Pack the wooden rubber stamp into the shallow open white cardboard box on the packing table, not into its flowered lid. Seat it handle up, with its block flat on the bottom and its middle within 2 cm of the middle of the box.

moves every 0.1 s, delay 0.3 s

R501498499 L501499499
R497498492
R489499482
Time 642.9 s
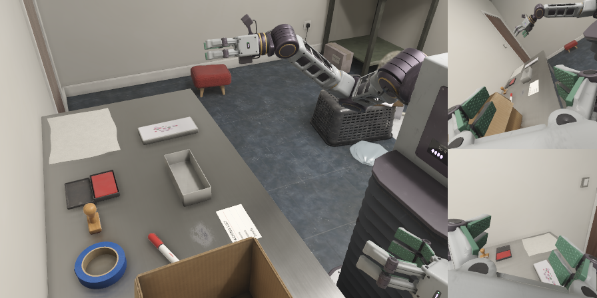C537 R489603502401507487490539591112e620658541 L572635358439507579575537555112e690686325

R482501471
R478504463 L501499500
R477507459
R477509458e463492498
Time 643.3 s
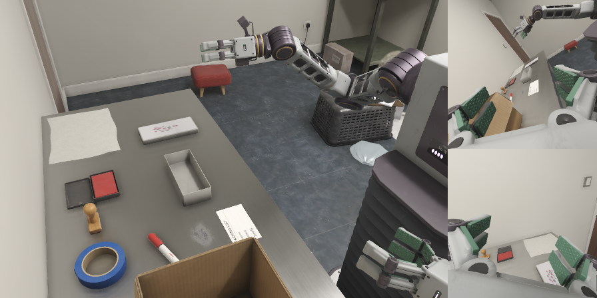C537 R486603499401507486490539591112e617657542 L572635358439508579575537555112e690686324

R478511459
R479512460
R481513463501499499500
R483513466502498497500e469486495
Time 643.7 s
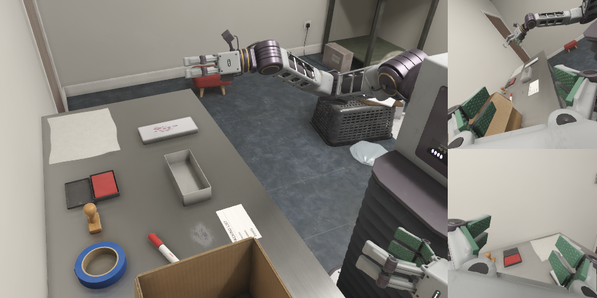C537 R474607479401507487491539591112e601653542 L572636358439508579575537555112e690686325

R484513468503498495500e469479497
R486512472504498494500e471474499
R488511477505498494500e475488492
R489511478505497493500e478507482
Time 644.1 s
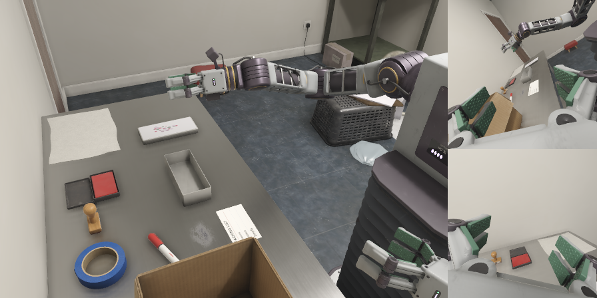C537 R466613465401510486491538592112e586647540 L572635358439508579575537555112e690686325

R489512477505497492500e478518474
R487515474506496491500e475518469
R485517471507496490500e473510470
R484518470508496489500e471503469
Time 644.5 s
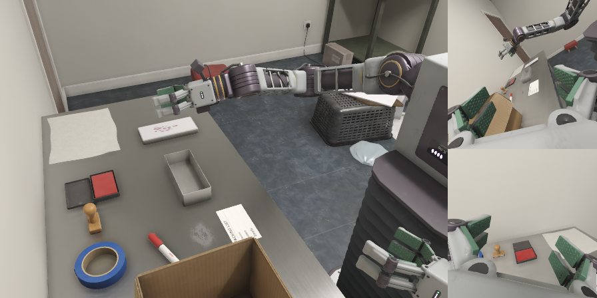C537 R459620453404522484492532595112e575643536 L572635358439508579575537555112e690686325

R483519469508496488500
R481522468509495487500
R480523468509495486500
R479525468509495486500
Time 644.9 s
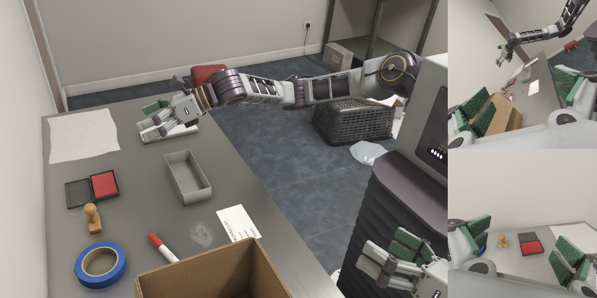C537 R452627442408536483491523597112e563648523 L572635358439508579575537555112e690686325

R477527468509495486500
R476527471509495487500
R476526476508496489500
R478524483506497491500
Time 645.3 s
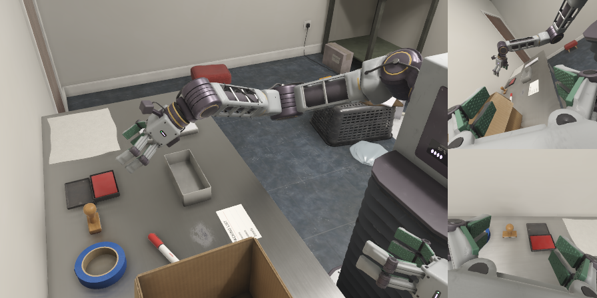C537 R441640426421559484487510599112e551646506 L572635358439507579575537555112e690686325

R480520489504498494500
R486513494502499497500
R495505498
R500499500500500500500
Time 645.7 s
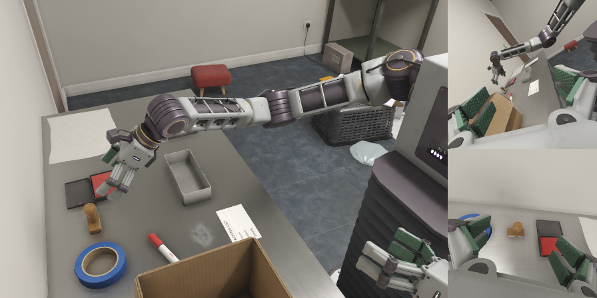C537 R430651417432572487482501598112e542642489 L572636358439507579575537555112e690686325

hold
R501499500
hold
hold
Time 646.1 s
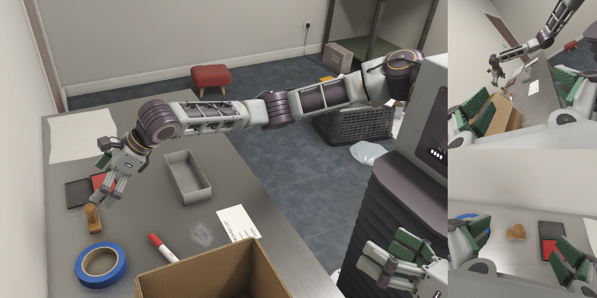C537 R427654416433574488482500598112e540640484 L572635358439507579575537555112e690686325

R501497501
hold
hold
hold
R494514497500500500460
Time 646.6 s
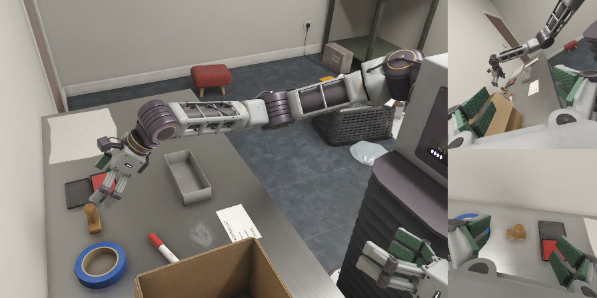C537 R427654416433574488482500598112e540640484 L572635358439507579575537555112e690686325

R487529493500500500460
R484533492500500500460
R485528494500500500460
R490521497500500500476
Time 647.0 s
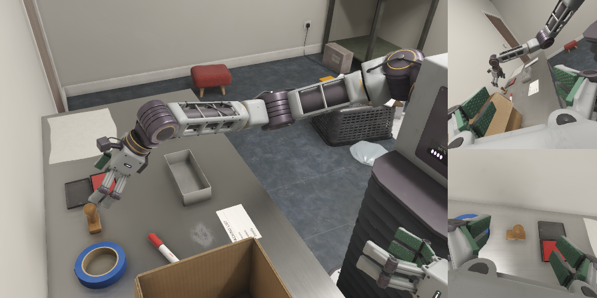C537 R427654416433573488482500598112e540640483 L572635358439507579575537555112e690686325

R494512498
R497505500500500501500
hold
hold
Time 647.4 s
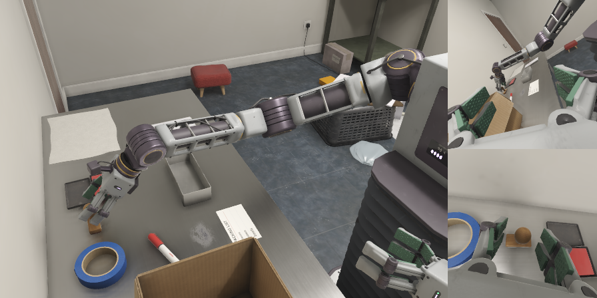C537 R419669413434574488482500598063e540641476 L571636358439507579575537555112e690686325

R501498500500500500460
R501498500500500500460
R501497500500500500460
R501498500500500501463
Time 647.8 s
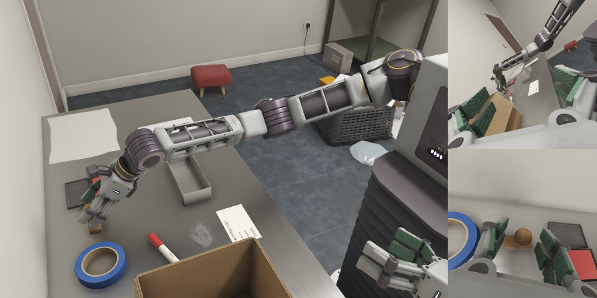C537 R418671412434574488482500598062e540641475 L572635358439507579575537555112e690686325

hold
R502498500
hold
hold
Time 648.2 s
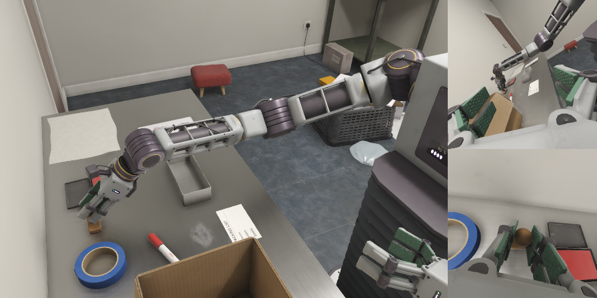C537 R418671412434574488482500598028e540641475 L572635358439507579575537555112e690686325

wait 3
R501497500
hold
R502497500
hold
hold
